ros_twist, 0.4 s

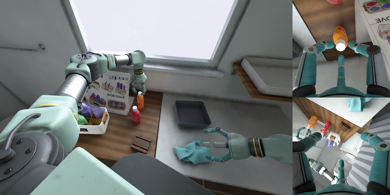R 407 -67 215, -6 78 -62, -99 -12 -5, 105, tips 0 -60 147, 52 30 147, -52 30 146. L 591 380 166, 0 0 -100, -58 82 0, 42, tips 0 29 147, 25 -14 147, -25 -14 146. Base. Head 30 46. Camera 97 41 722, 60 35 -72, 50 -86 0

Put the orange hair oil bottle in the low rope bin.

right_twist: {linear: {x: 0.000, y: 0.000, z: 0.000}, angular: {x: 0.00, y: 0.00, z: 0.00}}
right_gripper: {position: 0.105}
right_thumb: {thumb_x: 0.000, thumb_y: 0.000, thumb_z: 0.000}
right_index: {index_x: 0.000, index_y: 0.000, index_z: 0.000}
right_middle: {middle_x: 0.000, middle_y: 0.000, middle_z: 0.000}
left_twist: {linear: {x: -0.001, y: 0.000, z: -0.053}, angular: {x: 0.00, y: 0.00, z: 0.00}}
left_gripper: {position: 0.041}
left_thumb: {thumb_x: 0.000, thumb_y: 0.000, thumb_z: 0.000}
left_index: {index_x: 0.000, index_y: 0.000, index_z: 0.000}
left_middle: {middle_x: 0.000, middle_y: 0.000, middle_z: 0.000}
cmd_vel: {linear: {x: 0.000, y: 0.000}, angular: {z: 0.000}}
head: {pan: 0.00, tilt: 0.00}
